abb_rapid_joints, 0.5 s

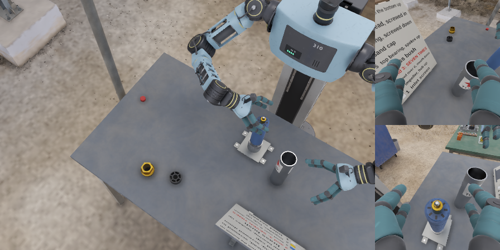R joints 43 35 -42 108 108 -81 35, 377 3 285, -33 80 -50, 93 38 0, 98, tips 19 -57 131, 19 57 131, -19 57 131, -19 -56 131. L joints 6 52 11 112 96 -70 51, 502 263 302, 50 -71 -50, -82 -57 0, 112, tips 19 66 131, 19 -66 131, -19 -66 131, -19 66 131. Torso joints 758. Base. Camera 1036 175 1477, -35 -29 -89, -59 81 -3
T_ROB_R: MoveAbsJ [42.7,34.7,-41.7,108.5,107.6,-80.7,34.8], vmax, fine, tool0;
T_ROB_R: g_MoveTo 97.7;
T_ROB_R: Set_thumb [18.6,-57.1,131.5];
T_ROB_R: Set_index [18.6,56.8,131.3];
T_ROB_R: Set_middle [-18.6,56.9,131.4];
T_ROB_R: Set_ring [-18.6,-56.3,131.2];
T_ROB_L: MoveAbsJ [6.1,52.1,10.7,112.4,96.1,-70.4,50.9], vmax, fine, tool0;
T_ROB_L: g_MoveTo 111.7;
T_ROB_L: Set_thumb [18.6,66.1,131.1];
T_ROB_L: Set_index [18.6,-66.1,131.1];
T_ROB_L: Set_middle [-18.6,-66.1,131.1];
T_ROB_L: Set_ring [-18.6,66.1,131.0];
Set_torso [757.7];
Set_base [0.0,0.0,0.0];

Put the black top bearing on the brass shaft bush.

T_ROB_R: MoveAbsJ [40.9,41.4,-35.4,101.9,111.9,-84.0,28.2], vmax, fine, tool0;
T_ROB_R: g_MoveTo 98.2;
T_ROB_R: Set_thumb [18.6,-57.2,131.6];
T_ROB_R: Set_index [18.6,57.3,131.2];
T_ROB_R: Set_middle [-18.6,57.3,131.3];
T_ROB_R: Set_ring [-18.6,-56.7,131.1];
Set_base [0.1,-0.2,0.0];
